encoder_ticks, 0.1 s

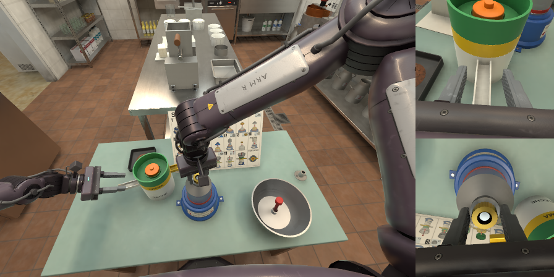R joints 124 3 -128 109 -47 22 -2, 400 4 214, 0 0 -100, -26 97 0, 41. L joints 81 77 -123 89 -11 49 44, 454 299 129, 22 -84 -50, -97 -25 0, 48. Torso joints 749. Base. Camera 133 -4 717, 66 -6 -75, -9 -100 0
3460,2084,596,3289,1515,2295,2021,41,2974,2924,643,3065,1924,2609,2550,48,749,0,0,2048

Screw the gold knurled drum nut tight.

3471,2081,584,3294,1536,2299,1920,41,2974,2925,643,3065,1924,2609,2550,48,749,0,0,2048
